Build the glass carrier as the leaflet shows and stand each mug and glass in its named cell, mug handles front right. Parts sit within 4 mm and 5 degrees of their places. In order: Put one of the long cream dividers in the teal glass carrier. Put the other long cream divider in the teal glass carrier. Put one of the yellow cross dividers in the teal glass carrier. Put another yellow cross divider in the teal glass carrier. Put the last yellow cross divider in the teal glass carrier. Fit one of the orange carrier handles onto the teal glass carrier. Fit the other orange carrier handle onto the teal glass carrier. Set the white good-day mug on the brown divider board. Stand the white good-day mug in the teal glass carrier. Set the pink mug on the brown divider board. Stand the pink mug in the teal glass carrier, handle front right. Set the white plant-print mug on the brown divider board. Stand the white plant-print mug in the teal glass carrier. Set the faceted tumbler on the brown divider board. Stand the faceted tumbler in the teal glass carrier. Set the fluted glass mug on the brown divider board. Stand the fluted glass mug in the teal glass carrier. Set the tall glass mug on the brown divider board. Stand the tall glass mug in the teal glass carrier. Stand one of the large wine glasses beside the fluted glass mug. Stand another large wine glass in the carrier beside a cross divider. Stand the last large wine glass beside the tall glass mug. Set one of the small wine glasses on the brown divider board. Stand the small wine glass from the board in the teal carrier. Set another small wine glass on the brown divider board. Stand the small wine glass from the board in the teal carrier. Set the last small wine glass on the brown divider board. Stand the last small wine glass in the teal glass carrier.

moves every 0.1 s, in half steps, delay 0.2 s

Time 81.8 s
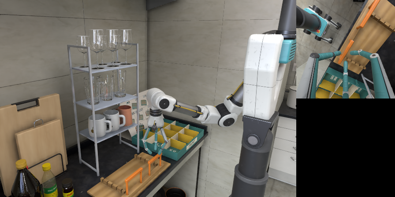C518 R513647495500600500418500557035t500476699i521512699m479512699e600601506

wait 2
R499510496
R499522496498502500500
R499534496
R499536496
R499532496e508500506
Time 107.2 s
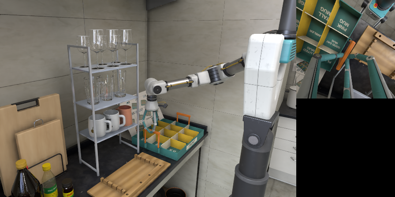C518 R508648552500600500442500419007t500487696i504508696m497508696e598560555

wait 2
R507506494
R505496495
R505488497
R502484501502502500500t500533486
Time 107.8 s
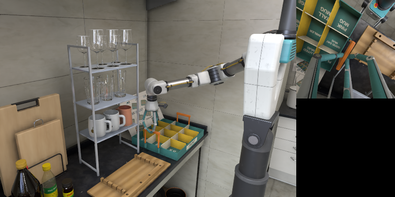C518 R508648552500600500442500419007t500487696i504508696m497508696e599560555

R500484502502502501500i467476479
hold
hold
hold
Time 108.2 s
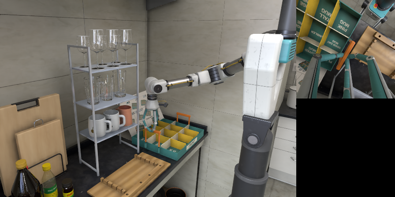C518 R509646552500600500441500419007t500487697i504507696m497508696e599559555

hold
hold
hold
R501496496
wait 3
R501506498498502500500
R501514498
R501526498498502500500
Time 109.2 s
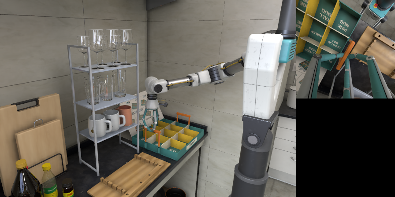C518 R508646552500600500441500419007t500487697i504507696m497508696e599559556

R500530498
R501534498
R501532496
R501522496
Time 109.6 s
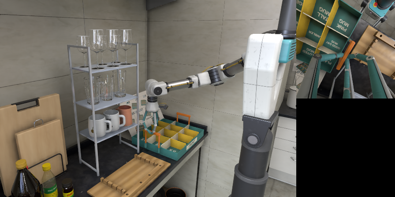C518 R509652552500600499440499420007t500487697i504507696m497508696e599562554

hold
hold
R501510498
R502518500
